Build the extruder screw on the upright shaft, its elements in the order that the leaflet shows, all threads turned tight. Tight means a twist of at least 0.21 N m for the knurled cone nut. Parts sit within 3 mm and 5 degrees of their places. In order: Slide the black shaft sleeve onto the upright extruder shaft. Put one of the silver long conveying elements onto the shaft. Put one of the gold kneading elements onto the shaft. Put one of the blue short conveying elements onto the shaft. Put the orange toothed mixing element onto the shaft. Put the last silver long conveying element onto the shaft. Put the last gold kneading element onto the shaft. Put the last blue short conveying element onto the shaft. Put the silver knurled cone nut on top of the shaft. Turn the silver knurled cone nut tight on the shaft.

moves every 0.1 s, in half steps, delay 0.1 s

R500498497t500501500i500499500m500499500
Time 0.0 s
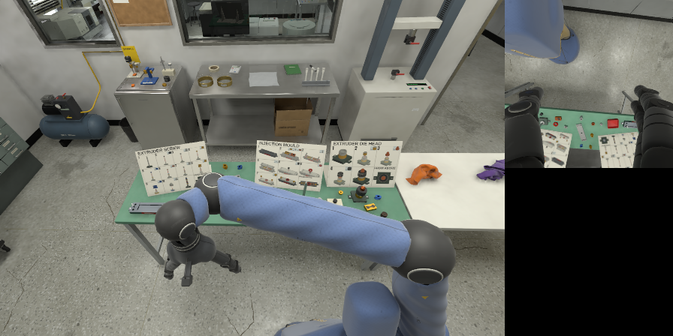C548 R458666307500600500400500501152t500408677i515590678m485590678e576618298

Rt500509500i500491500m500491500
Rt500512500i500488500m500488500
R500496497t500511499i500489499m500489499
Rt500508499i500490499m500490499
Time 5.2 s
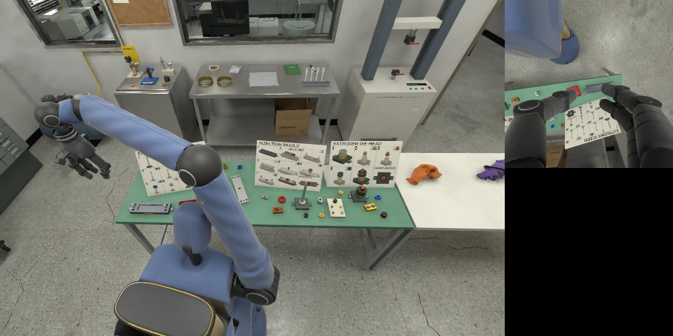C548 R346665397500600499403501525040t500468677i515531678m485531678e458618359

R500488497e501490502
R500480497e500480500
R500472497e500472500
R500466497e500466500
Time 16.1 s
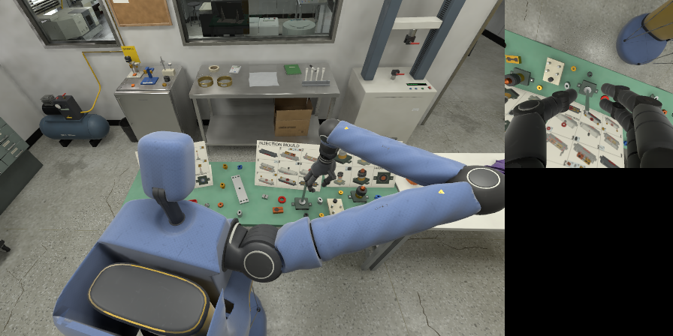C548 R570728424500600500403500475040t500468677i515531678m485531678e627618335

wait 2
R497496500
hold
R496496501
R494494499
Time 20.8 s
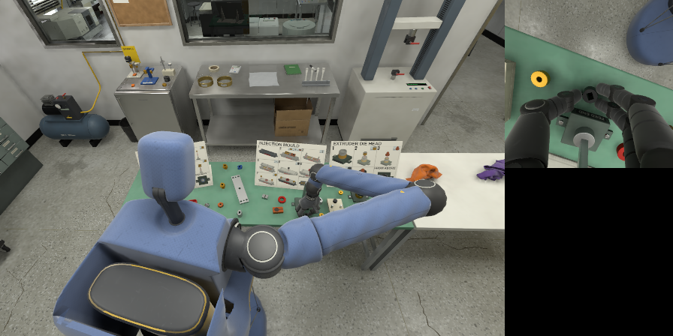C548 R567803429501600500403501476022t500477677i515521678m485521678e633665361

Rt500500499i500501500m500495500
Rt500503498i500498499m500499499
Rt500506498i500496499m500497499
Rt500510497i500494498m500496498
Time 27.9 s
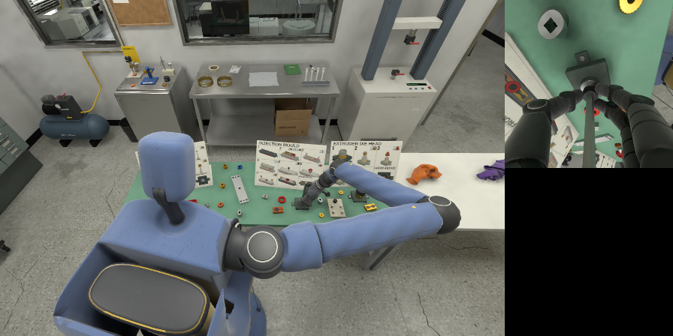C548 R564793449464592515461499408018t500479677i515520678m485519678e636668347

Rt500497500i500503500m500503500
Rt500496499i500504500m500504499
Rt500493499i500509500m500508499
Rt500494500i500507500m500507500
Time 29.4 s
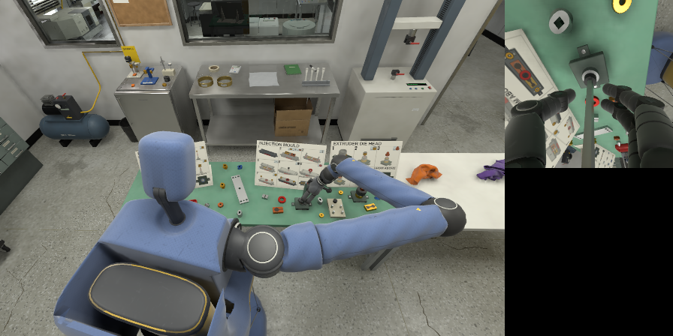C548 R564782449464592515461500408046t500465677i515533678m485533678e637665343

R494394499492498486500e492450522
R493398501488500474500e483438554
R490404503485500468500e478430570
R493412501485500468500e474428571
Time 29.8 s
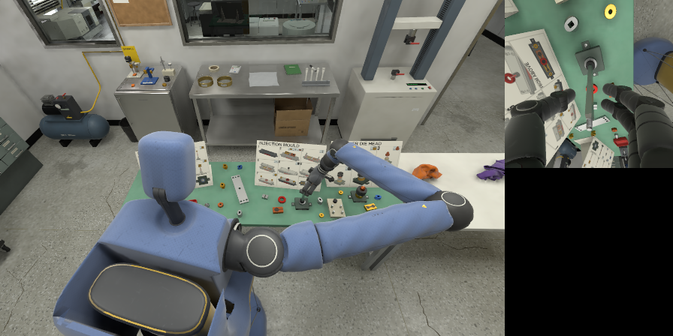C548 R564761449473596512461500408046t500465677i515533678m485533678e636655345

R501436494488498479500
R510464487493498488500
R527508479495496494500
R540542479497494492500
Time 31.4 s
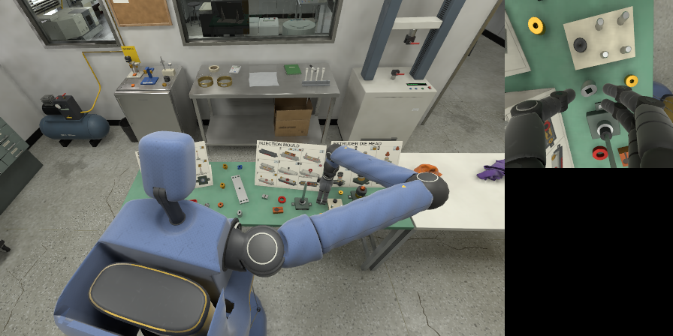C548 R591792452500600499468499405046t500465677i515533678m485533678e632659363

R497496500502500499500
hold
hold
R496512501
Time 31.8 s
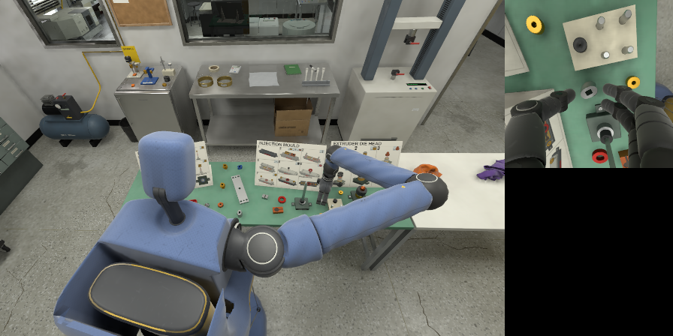C548 R591793452500600500469500405046t500465677i515533678m485533678e632659363

R496528501e501528507
R497534500e502540503
R499530498e503534500
R498522497
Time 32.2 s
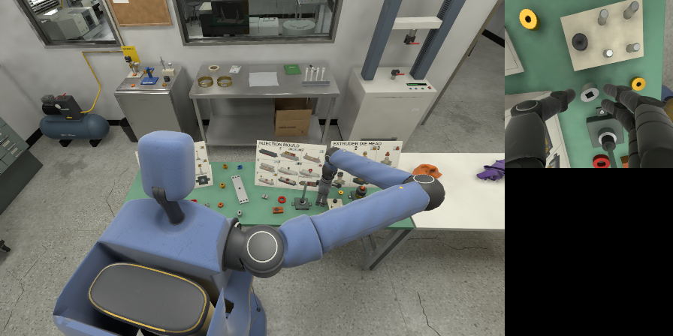C548 R591798453500600500469500405046t500465677i515533678m485533678e632664365

R496514498
R497506500
hold
hold
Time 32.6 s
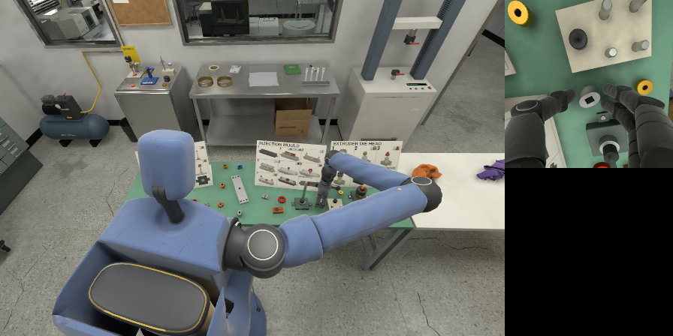C548 R591802453500600500469500405046t500465677i515533678m485533678e632666365

Rt500504500i500497500m500496500
Rt500505500i500496500m500495500
Rt500505500i500496500
Rt500505500i500496500m500495500
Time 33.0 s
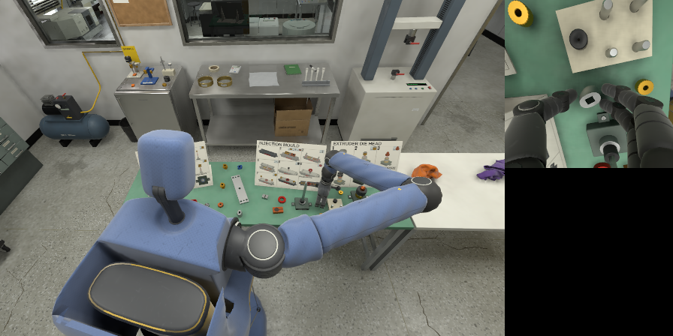C548 R591802453500600500469500405039t500469677i515530678m485530678e632666365

Rt500505500i500496500m500495500
Rt500505500i500496500
Rt500505500i500496500m500495500
Rt500499500i500496500m500495500
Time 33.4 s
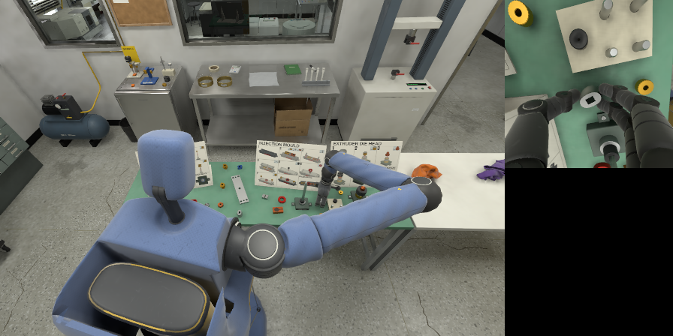C548 R591802453500600500469500405029t500474677i515526678m485525678e632666365

Rt500499500i500496501m500501500
Ri500496501m500501500
Ri500495500
Ri500494500
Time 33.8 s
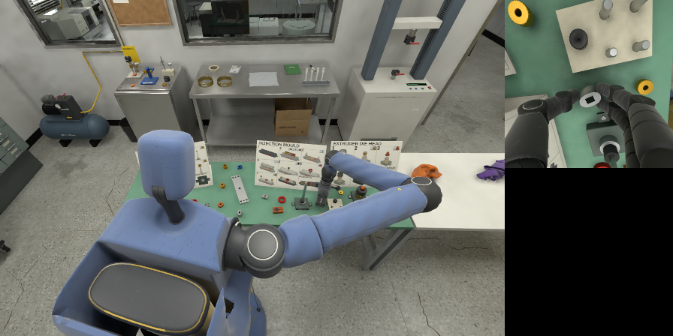C548 R591802453500600500469500405028t500473677i515522679m485525678e632666365

Rt500503499i500498499m500498499
Rt500507498i500497498m500495499
Ri500497498
R498490497t500505499
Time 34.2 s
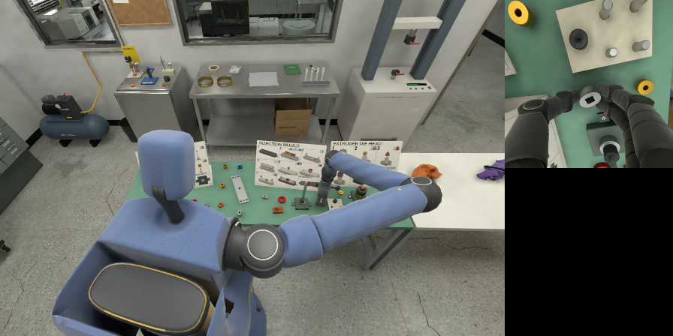C548 R591802453500600500469500405025t500475676i515520678m485523678e632666365

R498482497t500505499i500495499
R497474500m500496499
R497468500
R497466500t500505498
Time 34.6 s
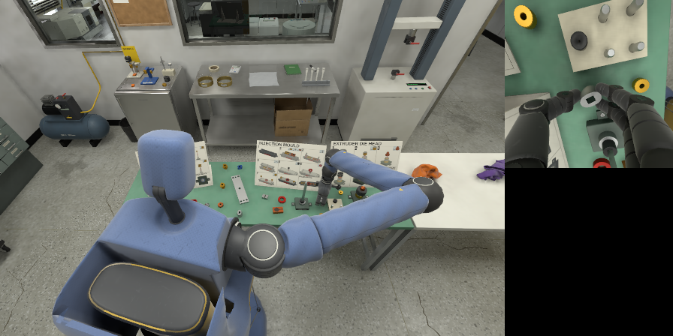C548 R591799453500600500469500405024t500475677i515520678m485523678e632665364

R497468500t500506498i500495498m500495498
R497478500t500507498i500494498
Rm500494498
hold
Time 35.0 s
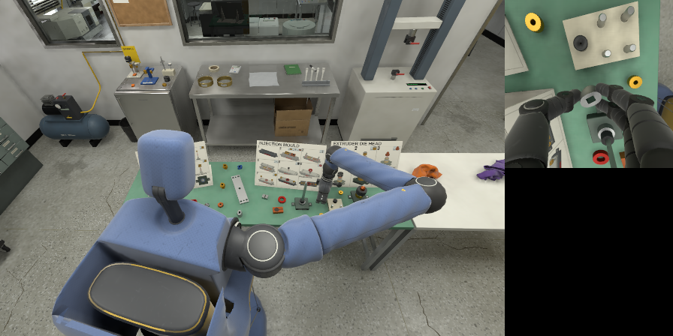C548 R591794452500600500469500405023t500476676i515520678m485523678e632663363

hold
R496476498500494500500
R492456496500488500500
R486442495499478498500
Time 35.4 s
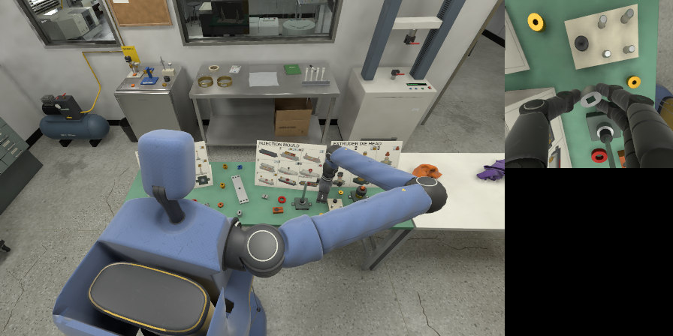C548 R590792453500600500472500404023t500476676i515520678m485523678e632663363

R482438494497468500500e495472504
R479434496497464500500e494466505
R476430496497462500500
R474424495496462498500
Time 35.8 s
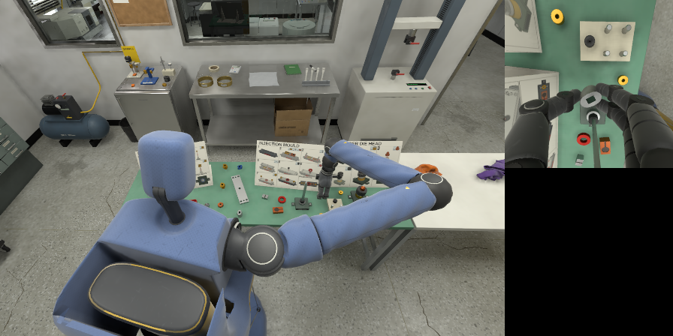C548 R587779452501600499494499400023t500476676i515520678m485523678e632657361

R475420494496462498500e492460506
R474422495496462498500e487442510
R474424495496462498500e488440507
R474426495496464498500e488450507
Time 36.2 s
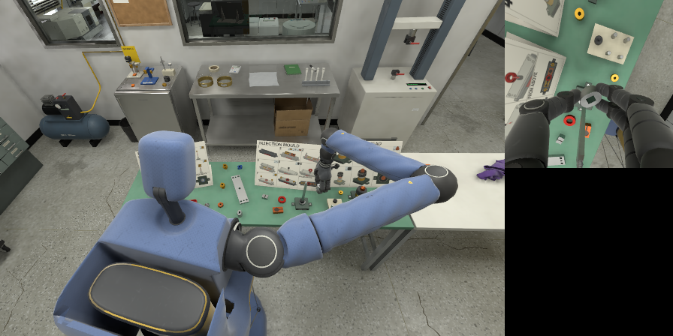C548 R582764451502600498522497402022t500476676i515520678m485522678e630647362

R474426492496464498500t500507498i500493498m500494498e485446507
R471428492496462498500e482436504
R469428493496462498500e482440504
R463436488496462498500e485458507
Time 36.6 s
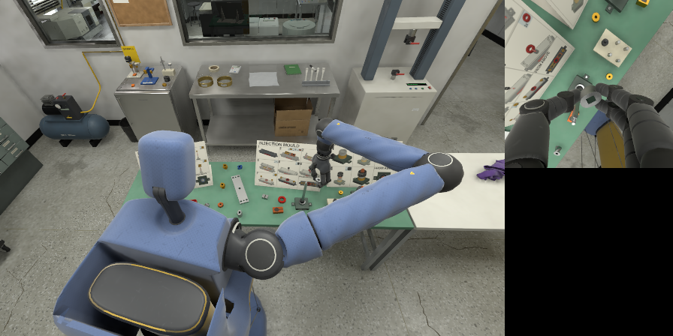C548 R577749449505600497548495412022t500476676i515519678m485522677e627635363

R459444486496462498500e482454506
R455456484498462497500e476444508
R453462486499462498500e476450508
R453474486497464500500
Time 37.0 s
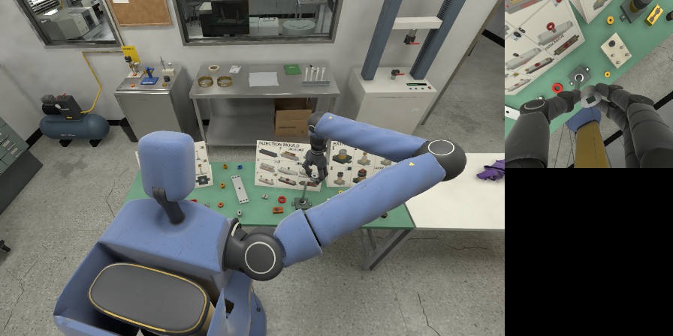C548 R569738447507600497570493429022t500476676i515519678m485522677e623623364

R457486488497468500500
R467504490500478500500
R474516492500486500500
R485514494
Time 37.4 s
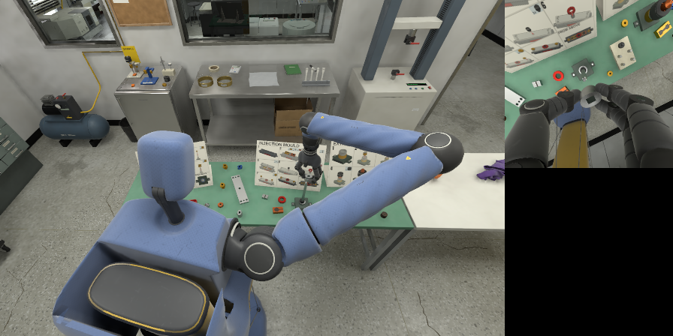C548 R561738445508600498583492445022t500476676i515519678m485522677e620618367

hold
hold
hold
R501502512498500497500
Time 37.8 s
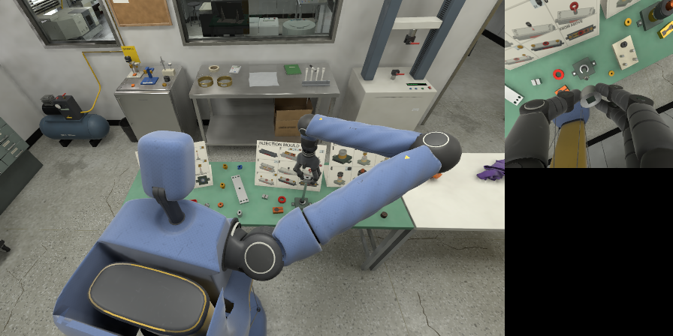C548 R560739444508600498584492446022t500476676i515519678m485522677e620619368

R507508525498498494500
R507518525498498494500
R504526515499498496500e491510527
R501526504e497510515
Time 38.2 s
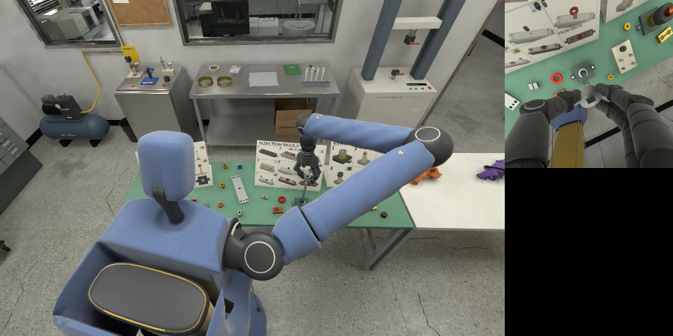C548 R562742449511599496584488447022t500476676i515519678m485522677e617619373

R499520498
R498518497
R497518500500500500500
R497520500
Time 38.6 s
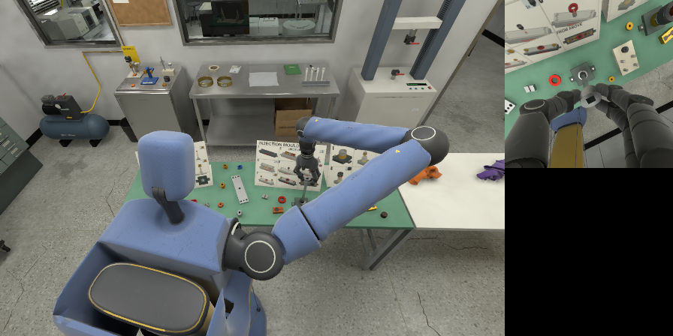C548 R562748449512599496584488447022t500476676i515519678m485521677e617621376

R497522500
R499532498497500502500
R499542498491502505500
R498550501481504512500
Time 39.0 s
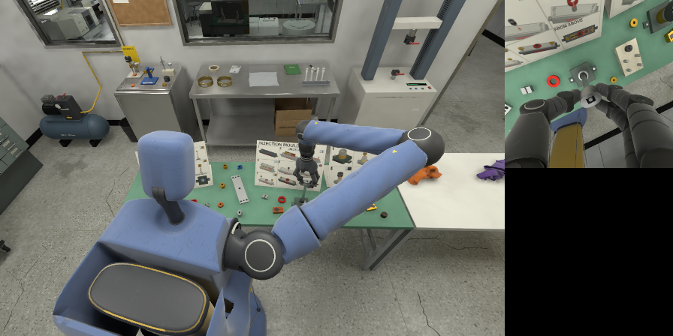C548 R562754449511599494584488447022t500476676i515519678m485521677e617624378

R500552503474504518500e490534543
R502552503470504521500
R502552503469504519500
R502556503471504518500
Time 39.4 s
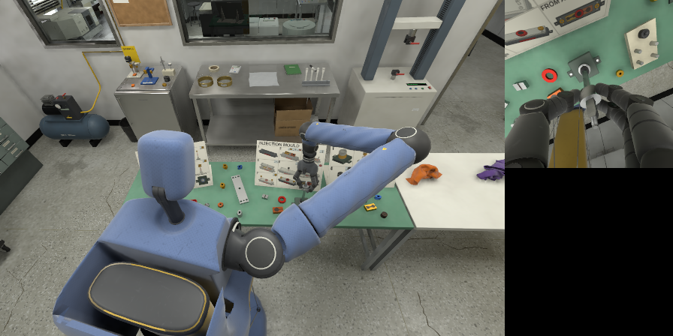C548 R563766450498597475584488447022t500476677i515519678m485521677e615631387

R501560502475504517500
R500566500486502511500
R499568498495502504500
R498562497i500496499e493538523
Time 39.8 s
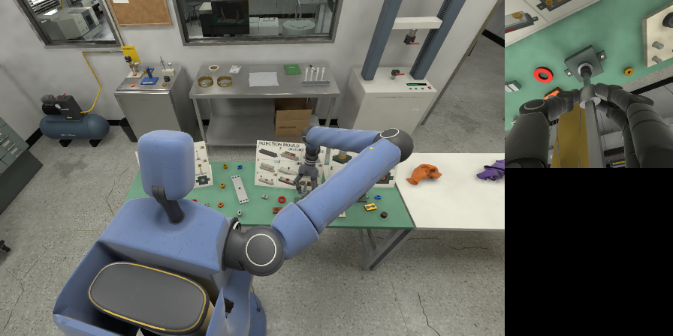C548 R563779450489591461584488447022t500475677i515518677m485521677e612641397

R498552497
R499538498
R499526498t500506498i500497500m500496499
R499512498t500502499i500499500m500499499
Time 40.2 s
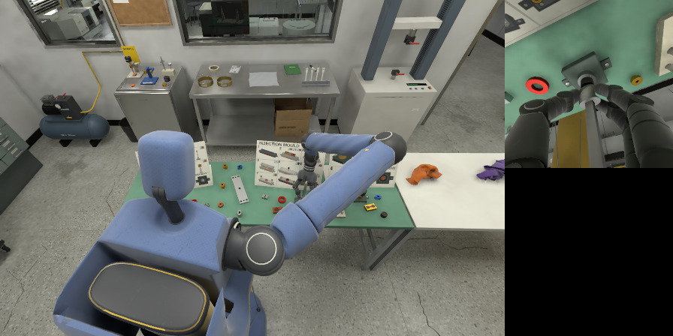C548 R563789450489591460584487447022t500475677i515519677m485521677e611647401

Rt500499500i500501500m500501500
Rt500498500i500502500m500502500
Rt500497500i500504500m500503500
Rt500496500i500505500m500504500
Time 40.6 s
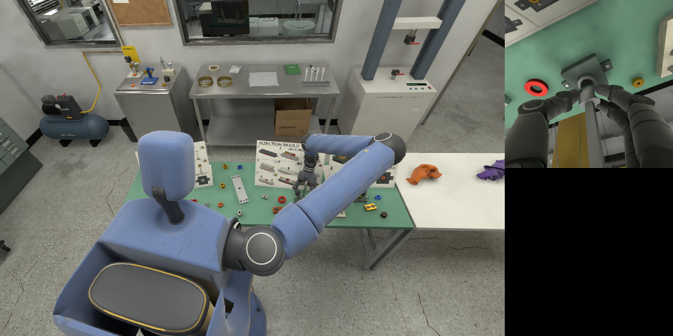C548 R563790450489591461584488447027t500473677i515520677m485523678e611648401

Rt500492500i500512501m500509500
Rt500495500i500509501m500507501
Rm500505500
hold
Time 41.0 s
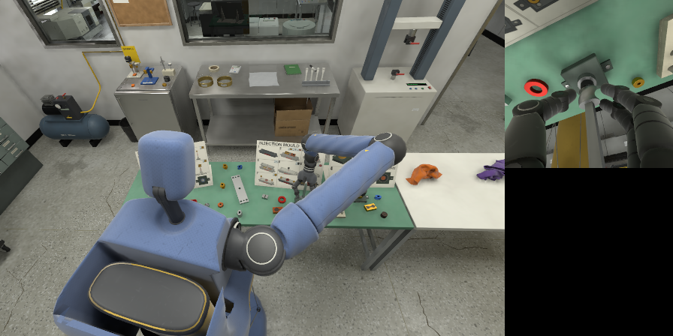C548 R563790450489591461584488447042t500466677i515531678m485531678e611648401

Ri500501500
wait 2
R496480498t500499500i500502500m500501500
R496460498
R497436500
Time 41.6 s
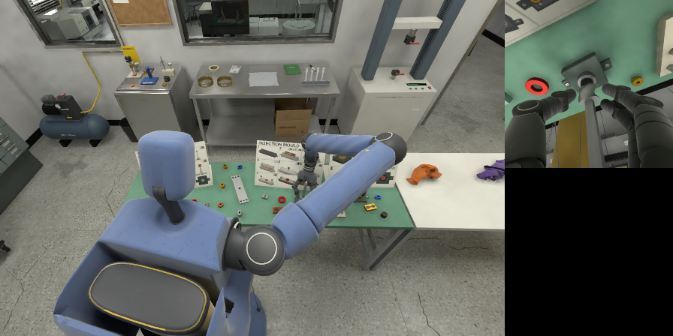C548 R563788450489591461584488447044t500466677i515532678m485533678e611647401

R499420498
R496404498506500498500e503446472
R495394496512500496500
R496388495522500493500
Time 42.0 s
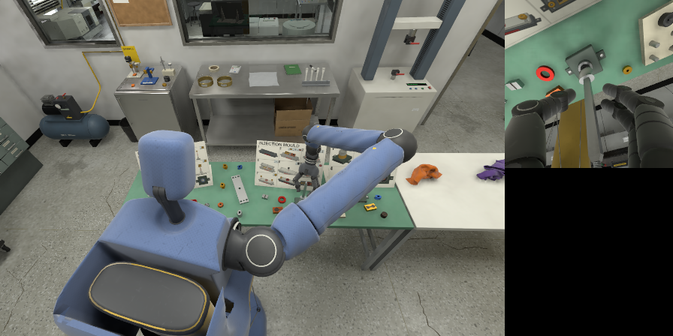C548 R563771450490593464584489446045t500465677i515533678m485533678e613638395

R495396494528502491500
R495402496528504491500
R488406504524508492500e516462436
R469424519515518493500e497466477
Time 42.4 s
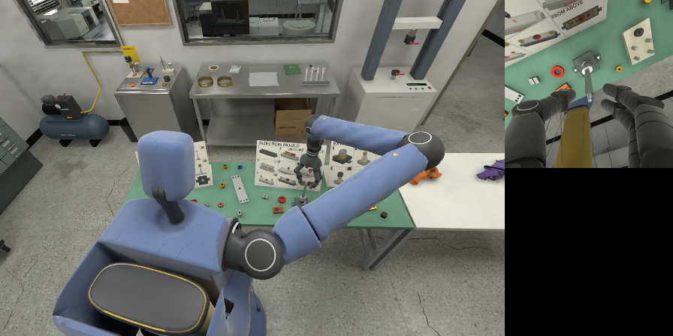C548 R562750450495598483582495443045t500465677i515533678m485533678e619628378

R445444533508528497500e482476516
R418478538502530499500e474490548
R401504536502528499500e468502566
R392522531502524499500e464510574
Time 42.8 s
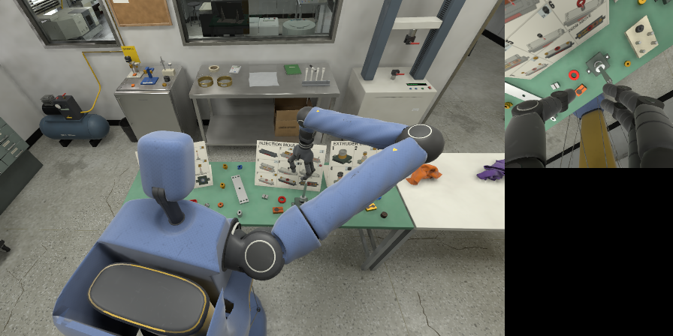C548 R550741457495599490570496428045t500465677i515533678m485533678e616621379

R391530526503522500500e462516575
R393534525504520499500e461520576
R393540525504520499500e456526580
R392542528504522499500e451528581
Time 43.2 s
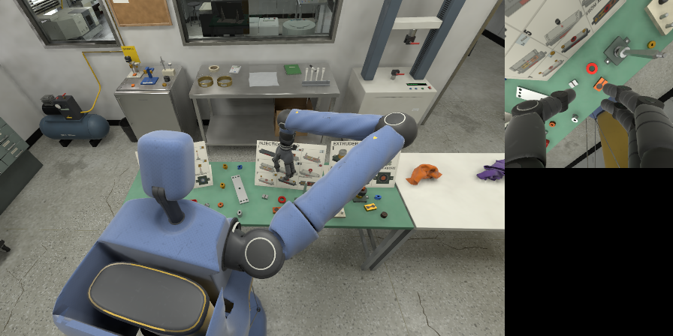C548 R528748463496600492557496418045t500465677i515533678m485533678e606623396

R395544528504522499500e447530579
R395542528504522499500e442530578
R397544527503522500500e441536577
R396544526503522500500e435538576
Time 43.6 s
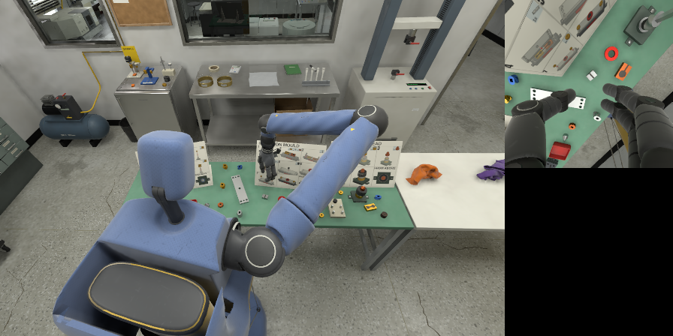C548 R506758469496600495543497410045t500465677i515533678m485533678e593628415

R396544526504522499500e429540575
R397544527503522498500e425542573
R397544527503522498500e418542571
R397544527503520498500e419542565
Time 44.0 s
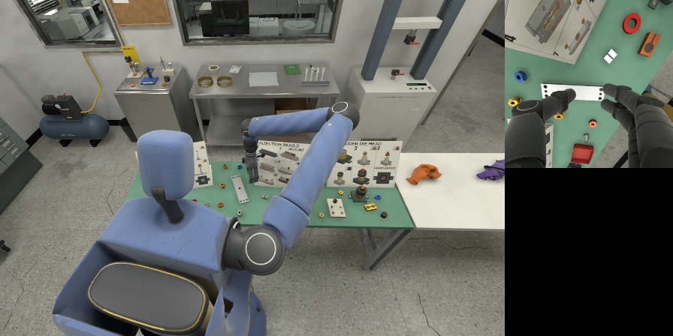C548 R484768475497600496528497404045t500465677i515533678m485533678e577635431

R397544527503520498500e412546563
R396546526503520498500e411548559
R397548527504522499500e409546553
R400548527504524499500
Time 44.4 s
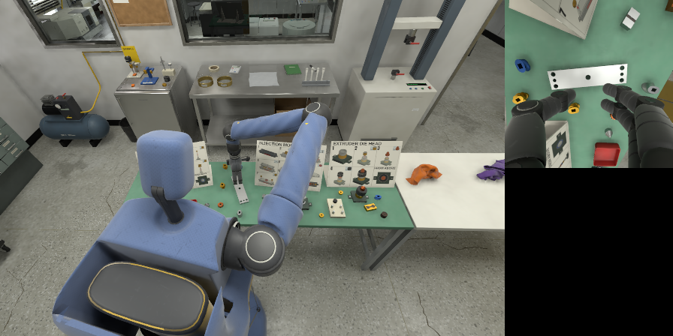C548 R463778481499600498513498401045t500465677i515533678m485533678e557644445

R403550525503524498500
R418548521503522498500
R434546516502518499500
R457540510503512500500
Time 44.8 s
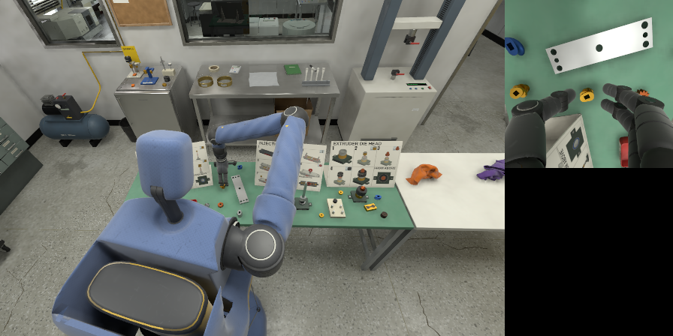C548 R444789486500600499496499400045t500465677i515533678m485533678e538654455

R476534506503508500500
R490520500
R497506500
hold
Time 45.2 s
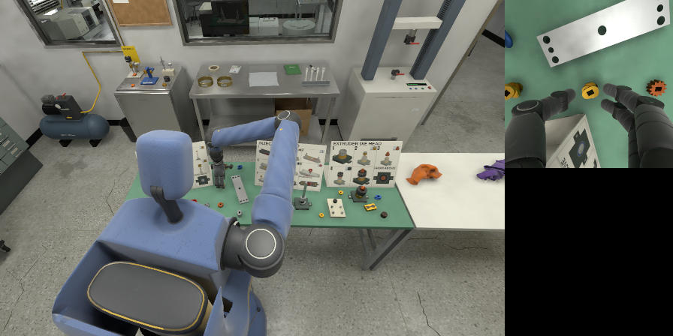C548 R439795487500600500491500400045t500465677i515533678m485533678e532661457

hold
R495512496
R494526495
R494532495
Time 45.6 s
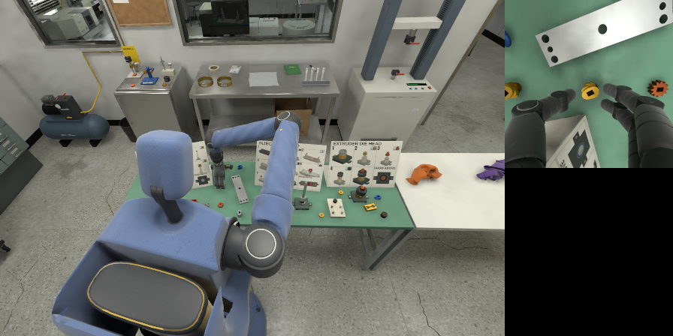C548 R439797487500600500491500400045t500465677i515533678m485533678e531661457

R498528497
R498520497e494510502
R499514498e491508502
R497506500
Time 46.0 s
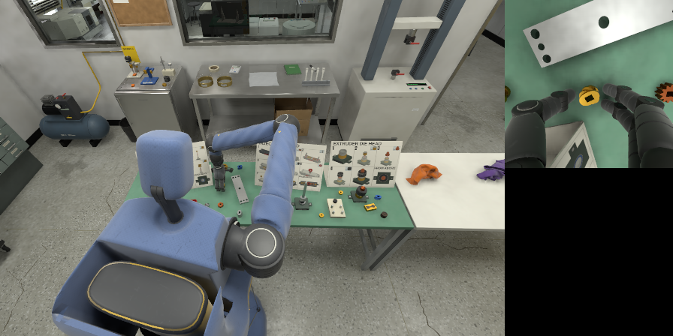C548 R439803486500600500491500400045t500465677i515533678m485533678e530665458

hold
Rt500505500i500496500m500496500
Rt500506500i500495500
Rm500496500
Rt500506500i500495500m500496500
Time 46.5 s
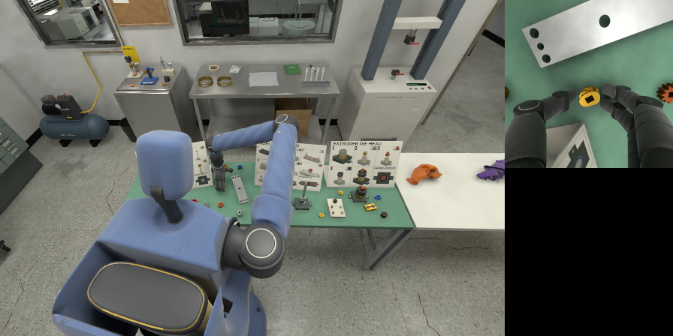C548 R439803487500600500491500400040t500469677i515531678m485530678e530666458

Rt500506500i500495500m500496500
Rt500506500i500495500m500496500
Rt500506499i500495500m500496500
Rt500503499i500495500m500496500
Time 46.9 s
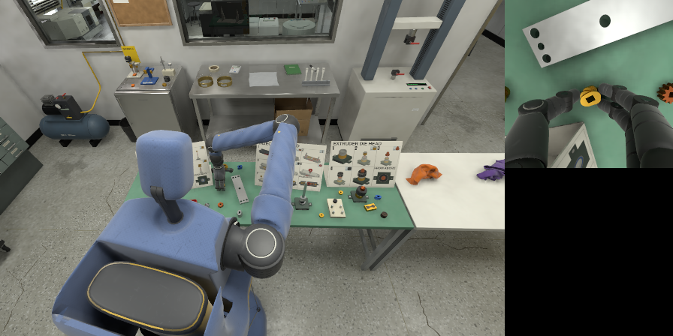C548 R439803487500600500491500400029t500474677i515525678m485526678e530666458

Rt500500499i500495500m500501500
Rt500503499i500499499m500499499
Rt500507498i500498499m500497499
R499500498t500510497i500496498m500494498
